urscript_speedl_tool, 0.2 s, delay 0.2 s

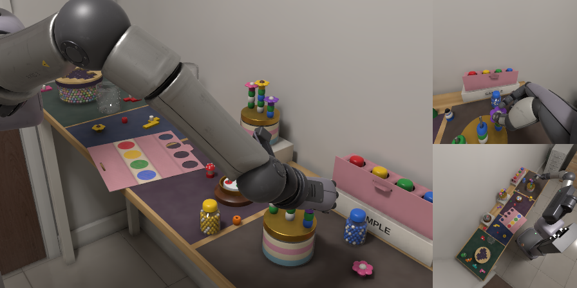R 170 464 674, 5 72 69, 100 0 -7, 4, tips 13 26 104, 13 50 106, 6 36 63, -8 34 55. Base. Camera 609, 0 47 88, 100 -1 0

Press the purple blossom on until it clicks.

speedl(in_tool([-0.025, -0.001, 0.022, 0.00, 0.00, 0.00]), a=5)
rq_move(255)
set_thumb([-0.004, 0.005, -0.001])
set_index([0.001, 0.003, -0.001])
set_middle([0.000, 0.000, 0.003])
set_ring([0.000, 0.001, -0.003])
set_base([0.000, 0.000, 0.00])
